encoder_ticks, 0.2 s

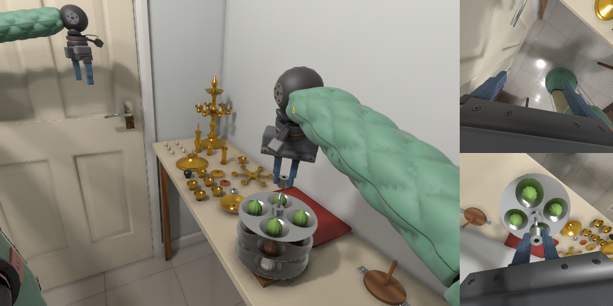R joints 121 64 -95 121 -72 94 -147, 622 -295 244, 16 8 -98, -43 90 0, 22. L joints 13 116 11 110 124 -102 24, 511 557 359, 0 0 -100, 0 -100 0, 110. Torso joints 494. Base. Camera 161 -530 521, 69 60 -40, 68 -73 6
3420,2772,971,3425,1227,3115,379,22,2198,3373,2173,3305,3455,887,2318,110,494,0,0,2048

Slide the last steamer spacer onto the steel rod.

3413,2775,970,3431,1221,3110,381,0,2198,3373,2173,3306,3455,887,2318,110,494,0,0,2048
